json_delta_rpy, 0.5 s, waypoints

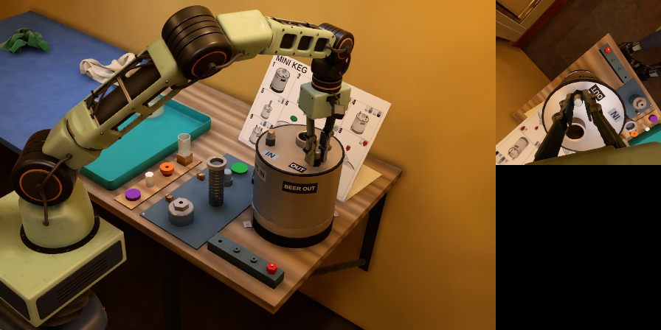R 550 -264 1046, 1 0 -100, -91 41 -1, 22. Base. Camera -429 -764 1813, 65 46 -60, 60 -80 5

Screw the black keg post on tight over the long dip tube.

{"arm": {"position": {"x": -1.2, "y": -0.7, "z": -0.1}, "rotation": {"roll": -0.5, "pitch": 0.3, "yaw": -63.3}, "grip": 0.06}, "base": {"forward": 0.0, "left": -0.1, "turn_left": 0.0}}
